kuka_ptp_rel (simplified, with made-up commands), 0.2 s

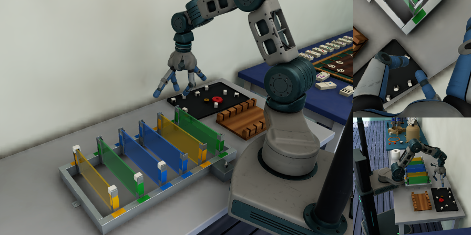R joints 68 -54 28 97 -3 55 8, 520 -239 115, 0 3 -100, 95 -33 -1, 27, tips 0 -23 157, 124 0 138, 0 23 158, -124 0 138. Torso joints 585. Base. Camera 1 741 692, 40 -74 -54, -87 -49 2

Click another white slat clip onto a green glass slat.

PTP_REL {A1 -1.35, A2 6.21, A3 5.13, A4 -5.81, A5 -0.79, A6 0.55, A7 3.43}
GRIP(26.7)
